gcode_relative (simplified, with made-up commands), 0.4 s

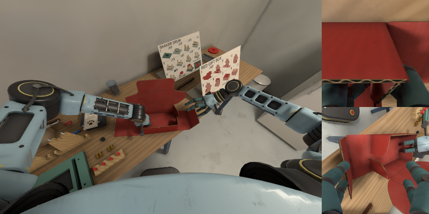R 433 -227 127, -2 69 -73, -1 73 69, 95, tips 19 -52 133, 19 60 131, -19 60 131, -19 -60 131. L 429 77 21, 26 1 -97, -2 100 0, 0, tips 18 5 129, 19 -9 128, -19 -6 128, -19 9 130. Base. Head -5 56. Camera 118 -8 651, 56 -5 -83, -9 -100 0

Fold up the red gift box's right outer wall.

T1 G91 G1 X0.5 Y0.1 Z0.3 A-0.2 B0.2 C-0.4 S98.0
T1 M100 (thumb) -0.7 -6.7 -1.0
T2 G91 G1 X0.3 Y-0.1 Z-0.2
